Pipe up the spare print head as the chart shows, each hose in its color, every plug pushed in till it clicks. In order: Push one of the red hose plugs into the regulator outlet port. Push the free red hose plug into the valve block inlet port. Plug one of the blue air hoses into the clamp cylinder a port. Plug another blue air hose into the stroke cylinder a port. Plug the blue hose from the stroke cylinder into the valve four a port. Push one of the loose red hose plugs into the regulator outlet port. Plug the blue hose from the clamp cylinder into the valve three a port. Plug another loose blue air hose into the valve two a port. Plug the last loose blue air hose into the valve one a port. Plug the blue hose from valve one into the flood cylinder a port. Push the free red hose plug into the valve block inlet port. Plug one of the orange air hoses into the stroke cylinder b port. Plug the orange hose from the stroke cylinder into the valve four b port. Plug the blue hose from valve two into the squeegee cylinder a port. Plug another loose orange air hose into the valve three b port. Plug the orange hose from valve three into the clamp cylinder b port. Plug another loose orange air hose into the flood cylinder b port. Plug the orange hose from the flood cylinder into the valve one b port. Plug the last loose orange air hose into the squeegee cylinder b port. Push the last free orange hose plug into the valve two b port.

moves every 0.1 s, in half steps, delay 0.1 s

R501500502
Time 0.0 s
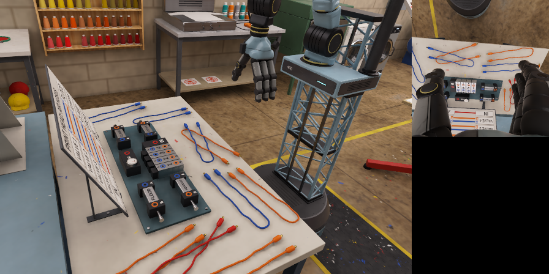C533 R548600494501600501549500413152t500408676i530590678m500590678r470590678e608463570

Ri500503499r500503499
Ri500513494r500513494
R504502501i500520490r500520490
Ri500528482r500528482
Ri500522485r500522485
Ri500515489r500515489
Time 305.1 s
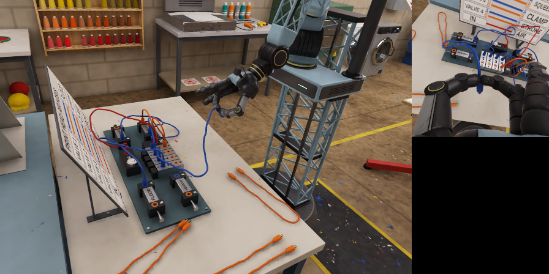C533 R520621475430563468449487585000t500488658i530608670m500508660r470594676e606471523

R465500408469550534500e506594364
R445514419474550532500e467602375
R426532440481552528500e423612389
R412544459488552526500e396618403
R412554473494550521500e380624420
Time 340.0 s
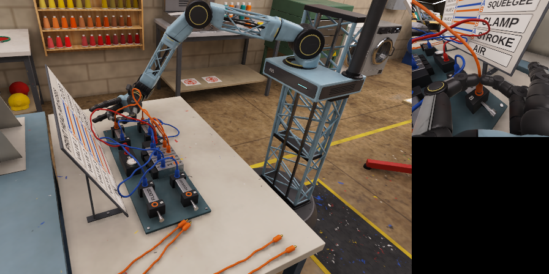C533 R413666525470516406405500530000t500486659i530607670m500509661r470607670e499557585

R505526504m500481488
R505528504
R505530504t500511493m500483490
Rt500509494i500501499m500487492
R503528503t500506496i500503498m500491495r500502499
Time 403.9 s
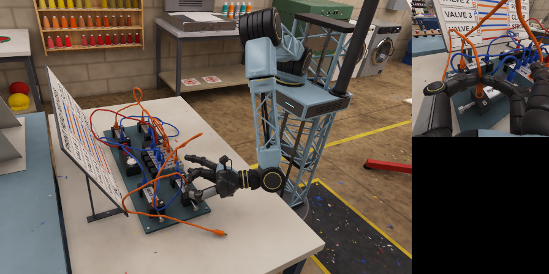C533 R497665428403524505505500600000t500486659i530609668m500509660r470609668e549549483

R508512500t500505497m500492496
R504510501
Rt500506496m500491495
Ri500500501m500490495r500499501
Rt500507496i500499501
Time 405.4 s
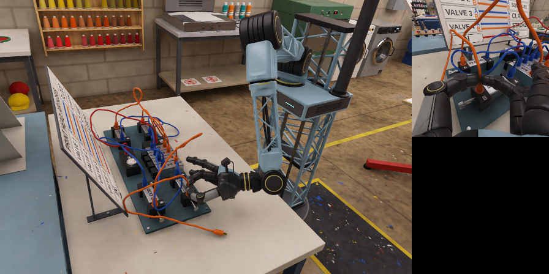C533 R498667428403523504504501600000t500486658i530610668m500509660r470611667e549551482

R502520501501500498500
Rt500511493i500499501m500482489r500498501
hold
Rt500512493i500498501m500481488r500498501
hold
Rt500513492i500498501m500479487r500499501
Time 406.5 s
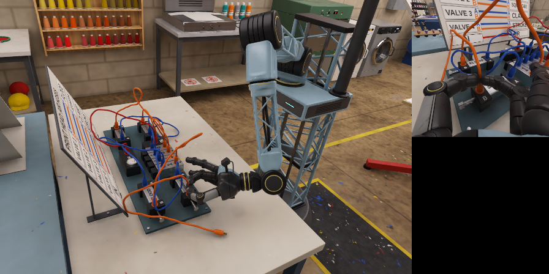C533 R498667428403524504504501600002t500485657i530614666m500511659r470613665e549550482

R525488501t500488501m500514501r500508494
R548472500t500495500m500506501
R563458500498500499500m500501500
R560456502499500491500
R547458502499502468500
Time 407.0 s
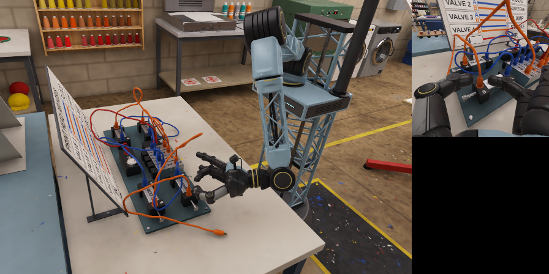C533 R507661428403524503504502600027t500474658i530625657m500524660r470625657e554544483

R541462502501504442500e453416584
R542458500501504427500e438410609
R545454497501502421500
R551452484499502420500
R553454470500502418500
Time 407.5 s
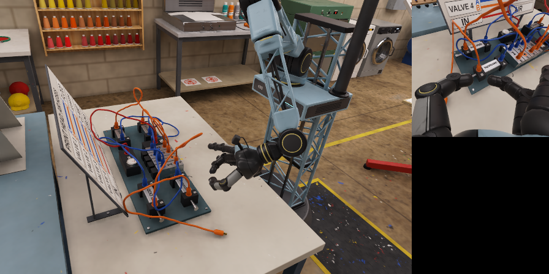C533 R519652427427569505506499600027t500474658i530625657m500524660r470624657e543523506

R541474448500502418500
R525494426499500420500
R508518412498500424500e414602495
R500532406498500430500e447606463
R498542410497500443500e471604443
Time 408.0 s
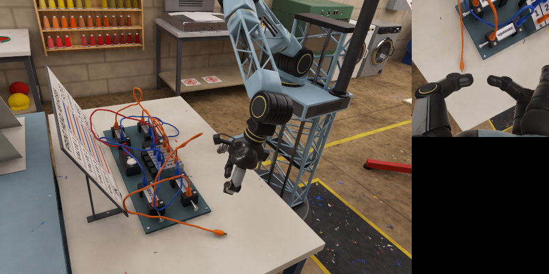C533 R528649411484599506505495600027t500474658i530625657m500524660r470624657e528535511

R500546425497498461500
R498542451496498478500
R501524477
hold
R501500502498500499500
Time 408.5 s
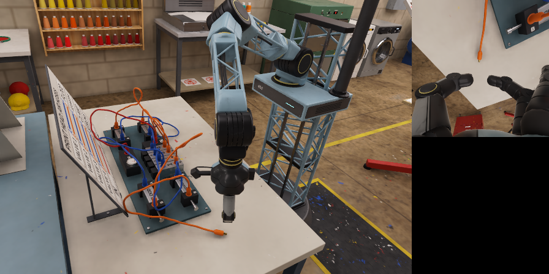C533 R527657397508600505503495600027t500474658i530625657m500524660r470624657e525548504

hold
R498502501
R485496500504502495500
R467498498509502490500
R454536499513500483500e493584460
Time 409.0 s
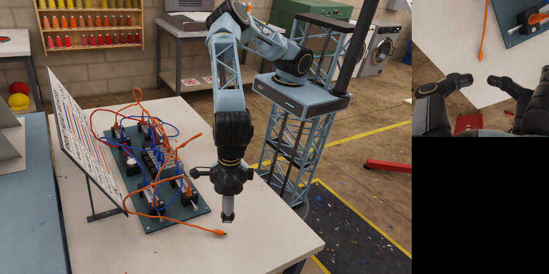C533 R525656397511599506504494600027t500474658i530625657m500524660r470624657e524551503

R454582499515496479500e495618448
R465604500512496483500e496624451
R479596502
R493562504501500498500
R501530504500500500500
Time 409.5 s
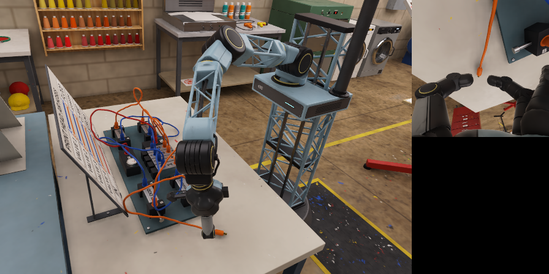C533 R517675397523596515501485599027t500474658i530625657m500524660r470624657e522572495

hold
hold
hold
hold
R501502502498500501500t500501500
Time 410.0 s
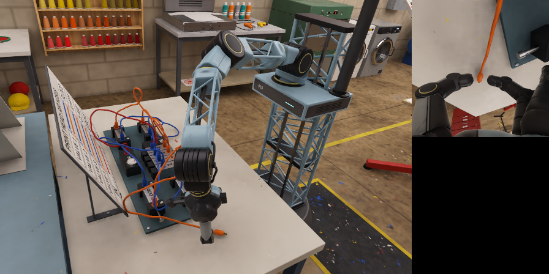C533 R517677397523596515501484599027t500474658i530625657m500524660r470624657e522572495

R510516507491508510500t500505500m500496500
R518532516482516519500t500503499i500499501m500496499
R522538517482516518500t500509496i500495504m500486493r500497502
R515534511489508509500t500501500i500501500m500498500r500500499
R507528504t500502499i500500501m500495498r500499500
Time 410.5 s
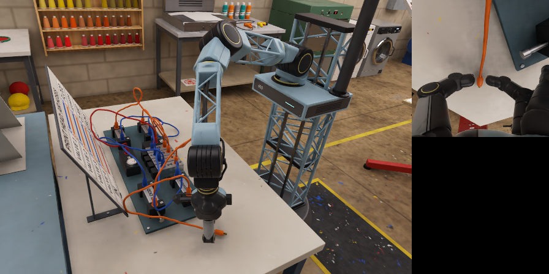C533 R519683399514599504510494599013t500479656i530622659m500516657r470623659e520565501

Rt500507497i500495504m500489496r500495504
R503502503t500500501i500501499m500503502r500502499
hold
Ri500507494
Rm500504502
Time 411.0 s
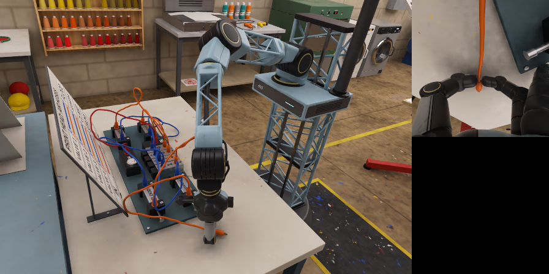C533 R520686399514599504511495599012t500481657i530621660m500516659r470625657e519565501

Ri500506494
Rt500503500i500501499m500498500
Rt500506500m500495500
Rt500505500
Rt500504500m500495500
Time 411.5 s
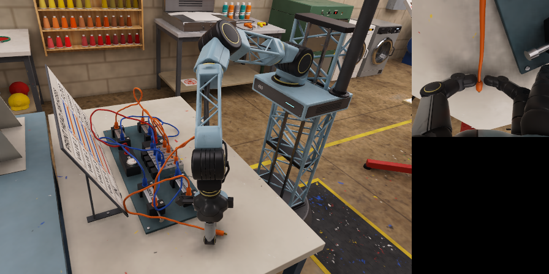C533 R520686399514599503511495599008t500484658i530623658m500515660r470625657e519565501

Rt500503500m500495500
Rt500503500m500495500
Rt500504500m500495500
Rt500504500m500494500
Rt500505499m500494499
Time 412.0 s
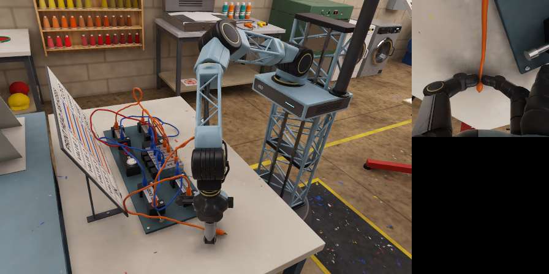C533 R520686399514599503511495599002t500486659i530623658m500511662r470625657e519565501

Rt500503498i500501499m500495497
R502496501t500505497i500498501m500492495r500497503
R502482501i500496503r500495505
R502466501i500496504r500493506
R501456502t500505497i500497502m500491495r500493506
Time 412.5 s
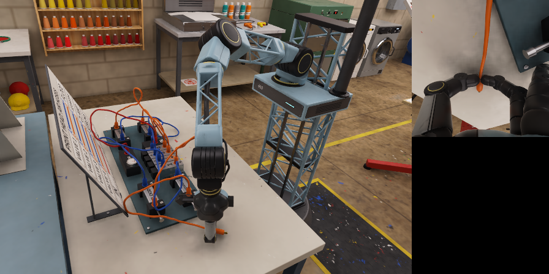C533 R520683399514599503511495599001t500487659i530616664m500511661r470620661e519563502

R501460502i500498501r500494504
R501476502t500506496i500496503m500490494r500496503
R501492502t500507496i500492505m500489494r500496503
Ri500492505r500492505
Ri500492505m500489494r500493504
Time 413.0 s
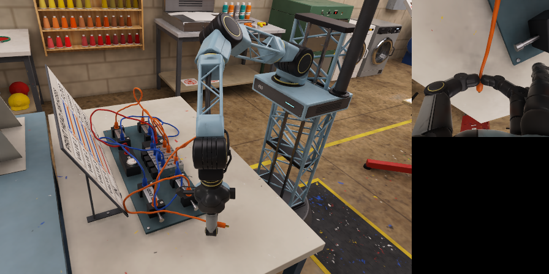C533 R520677399514599503511495599000t500487659i530609669m500510661r470612668e520560503

Ri500492505
Ri500492505r500494503
Rr500492504
Rr500492504
Rr500493503
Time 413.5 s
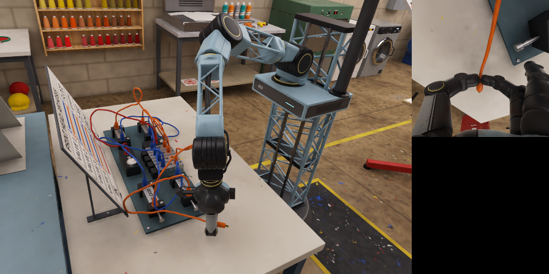C533 R520677399514599503511495599000t500487659i530600675m500510661r470600674e520560503

R501498502r500495502
R502476507
R505448512r500498501
R506416521501502502500t500507496
R508398530505504504500e516440517
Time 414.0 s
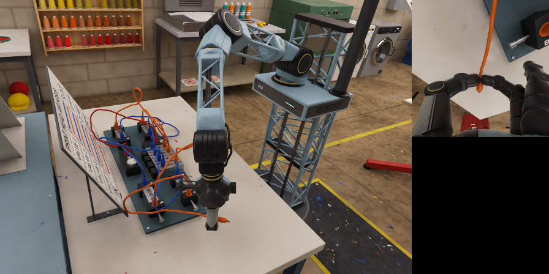C533 R520668401513599503511495599000t500487659i530599675m500510661r470595676e520554506

R508394542510506507500m500488493
R511400554515506511500t500508495m500486492
R516422576520508517500t500509494m500485490
R518448593525508520500t500510494m500483490
R512472606529510528500m500483490
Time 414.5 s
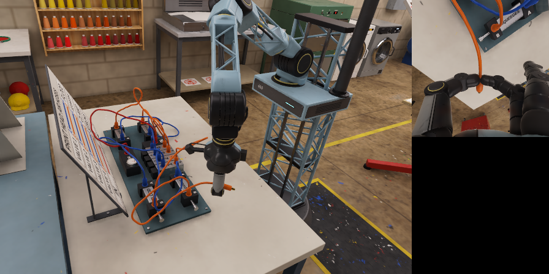C533 R523647417503599515518484597000t500488658i530599675m500509661r470595676e528532513

R498486610534512533500t500510494i500501499m500483490r500502499
R478490606536514540500t500511494m500483489
R459488598535514548500t500511493m500482488
R443486591535512557500t500512493i500498500
R434484585531510562500i500497501m500481487
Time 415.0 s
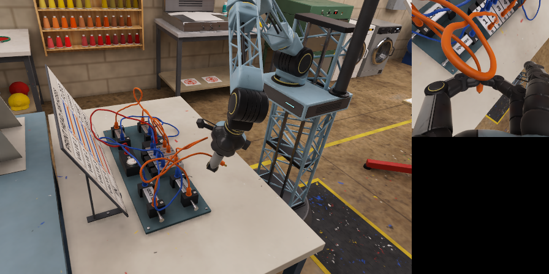C533 R515643443472586543537469587000t500488658i530599674m500509661r470596675e540520512

R429484581528508565500i500496502r500499501
R425484580523506570500
R425484580516500572500i500498501
R425482580510496570500
R424488584505494564500i500499500r500499500
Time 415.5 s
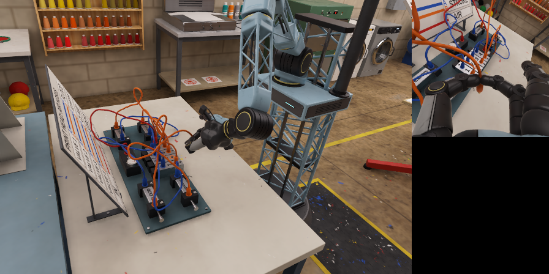C533 R495638463435551556555482581000t500488658i530595676m500508660r470595676e550518505

R422498583503492559500
R432526571501492546500
R450554556498492533500
R469576532499494518500
R487584515
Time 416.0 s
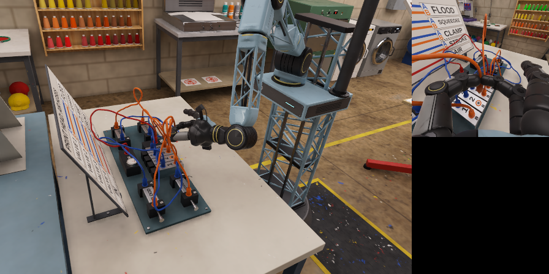C533 R480646479418525552554500584000t500488658i530595676m500508660r470594676e548526499

R499578504
R501568502
R501546502500500500500
hold
hold
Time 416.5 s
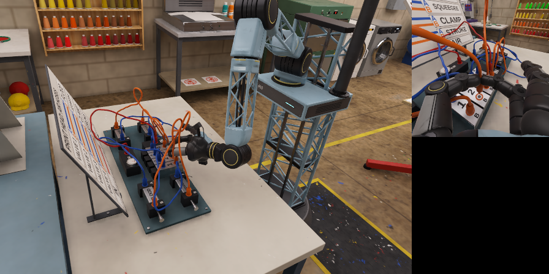C533 R480660479418524552554501584000t500488658i530595676m500508660r470594676e545537493

R503500503
hold
hold
hold
hold
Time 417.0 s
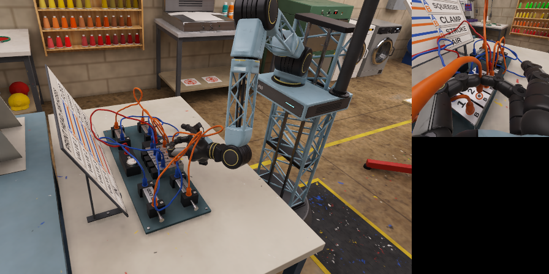C533 R480659479418525552554501584000t500488658i530595676m500508660r470594676e545537493

hold
hold
R501502502
R499506502
R497512503
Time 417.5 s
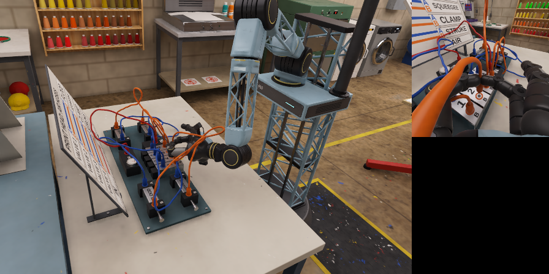C533 R480660479418525552554501584000t500488658i530595676m500508660r470594676e545537493

R499516504
R501518504
R501518502
R501516502
R501514502
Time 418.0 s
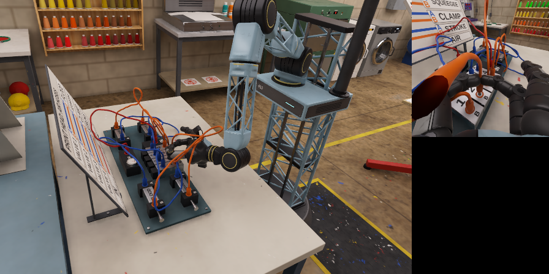C533 R479663479418525552554501584000t500489658i530595676m500508660r470594676e544540492

R501514502
R503514503
R504514501
R504514501
R504514501
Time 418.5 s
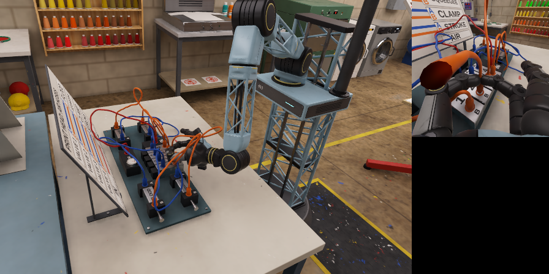C533 R479665479418525552554501584000t500489658i530595676m500508660r470594676e543542491

hold
R501510502
R501510502
hold
hold
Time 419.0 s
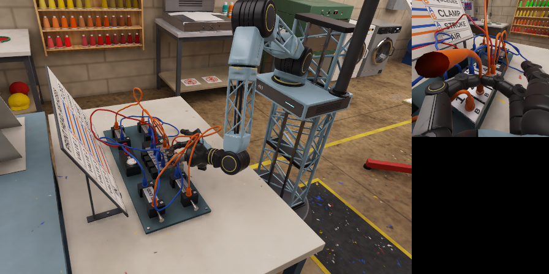C533 R479666479418525552554501584000t500489658i530595676m500508660r470594676e543542491

R501512502t500516489i500502499m500473481r500502499
R501516502t500520486i500501500m500469475r500501500
R503518503t500520485m500468474
R504522501t500519487m500470477
R502524501t500517488m500473480
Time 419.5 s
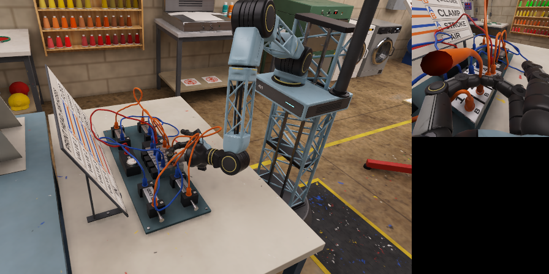C533 R479667479418525552554501584000t500489657i530596676m500508660r470596676e543543490

R499520502t500515490i500502499m500476483r500502499
R499522502t500513492i500504498m500479486r500505498
Rt500511494i500507497m500482489r500507496
R499522502t500509495i500508496m500485491r500508496
R499522504t500507497i500508495m500489494r500508495
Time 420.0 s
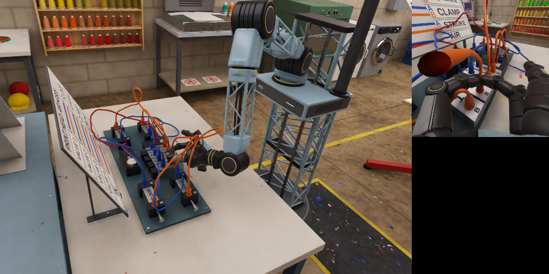C533 R479667479418525552554502584000t500489657i530602673m500508660r470602673e543543490

Rt500506497i500507495m500490495r500508495
Ri500507496m500489494r500507496
hold
Rt500507496i500503498m500487493
hold
R499516502t500506497i500501499m500489494r500501499
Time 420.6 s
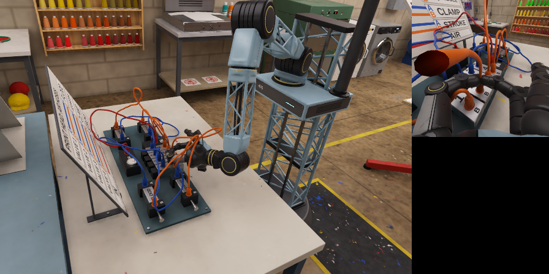C533 R479667479418525552554502584000t500488657i530611668m500508659r470611668e543543490

R501506502502500501500t500498499i500507495m500499498r500506495
R502502501t500489501i500512491m500511500r500511491
Rt500486502i500512490m500515501r500512490
R504490499t500486501m500515500
R514474494t500489500i500504497m500509500
